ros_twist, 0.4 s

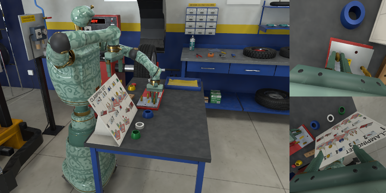R 380 -220 340, 0 0 -100, -26 -97 0, 95. L 558 46 52, 0 -18 -98, -100 -2 0, 15. Base. Camera 817 -1324 723, -21 88 -41, 97 23 -1

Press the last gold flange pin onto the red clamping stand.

right_twist: {linear: {x: 0.000, y: 0.000, z: 0.000}, angular: {x: 0.00, y: 0.00, z: 0.00}}
right_gripper: {position: 0.095}
left_twist: {linear: {x: 0.000, y: 0.000, z: -0.009}, angular: {x: 0.00, y: 0.01, z: 0.00}}
left_gripper: {position: 0.028}
cmd_vel: {linear: {x: 0.000, y: 0.000}, angular: {z: 0.000}}
